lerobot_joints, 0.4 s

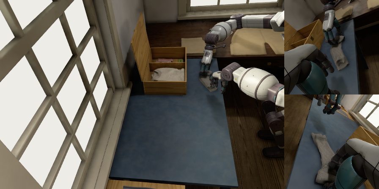R joints 95 51 -66 116 80 -56 -8, 661 -68 26, 3 9 -100, 39 92 9, 42, tips 22 27 153, 30 89 154, 6 90 154. L joints 145 71 -115 125 100 -45 -13, 606 215 109, 0 0 -100, -47 88 0, 50, tips 21 -23 153, 30 -94 154, 5 -93 154. Torso joints 313. Base. Camera 829 1408 1156, 18 -72 -67, -98 -14 -11
{"right_j1.pos": 94.7, "right_j2.pos": 51.4, "right_j3.pos": -66.5, "right_j4.pos": 116.5, "right_j5.pos": 79.5, "right_j6.pos": -55.6, "right_j7.pos": -8.1, "right_grip.pos": 35, "right_thumb_x.pos": 22.0, "right_thumb_y.pos": 27.0, "right_thumb_z.pos": 153.1, "right_index_x.pos": 29.5, "right_index_y.pos": 88.7, "right_index_z.pos": 154.0, "right_middle_x.pos": 5.8, "right_middle_y.pos": 90.2, "right_middle_z.pos": 154.2, "left_j1.pos": 145.2, "left_j2.pos": 70.8, "left_j3.pos": -114.7, "left_j4.pos": 125.0, "left_j5.pos": 100.0, "left_j6.pos": -45.5, "left_j7.pos": -12.6, "left_grip.pos": 42, "left_thumb_x.pos": 21.4, "left_thumb_y.pos": -22.7, "left_thumb_z.pos": 153.3, "left_index_x.pos": 30.0, "left_index_y.pos": -93.6, "left_index_z.pos": 154.4, "left_middle_x.pos": 5.5, "left_middle_y.pos": -93.3, "left_middle_z.pos": 154.3, "t1.pos": 312.9, "forward.pos": 0.0, "left.pos": 0.0, "turn_left.pos": 0.0}

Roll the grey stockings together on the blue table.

{"right_j1.pos": 95.2, "right_j2.pos": 52.2, "right_j3.pos": -67.1, "right_j4.pos": 116.6, "right_j5.pos": 80.4, "right_j6.pos": -54.6, "right_j7.pos": -8.6, "right_grip.pos": 38, "right_thumb_x.pos": 21.7, "right_thumb_y.pos": 25.4, "right_thumb_z.pos": 153.5, "right_index_x.pos": 30.5, "right_index_y.pos": 90.9, "right_index_z.pos": 154.3, "right_middle_x.pos": 5.8, "right_middle_y.pos": 90.3, "right_middle_z.pos": 154.6, "left_j1.pos": 145.3, "left_j2.pos": 70.8, "left_j3.pos": -114.7, "left_j4.pos": 125.0, "left_j5.pos": 100.0, "left_j6.pos": -45.5, "left_j7.pos": -12.6, "left_grip.pos": 42, "left_thumb_x.pos": 21.2, "left_thumb_y.pos": -22.3, "left_thumb_z.pos": 153.4, "left_index_x.pos": 30.1, "left_index_y.pos": -93.5, "left_index_z.pos": 154.4, "left_middle_x.pos": 5.5, "left_middle_y.pos": -93.4, "left_middle_z.pos": 154.2, "t1.pos": 312.7, "forward.pos": 0.1, "left.pos": 0.2, "turn_left.pos": 0.0}
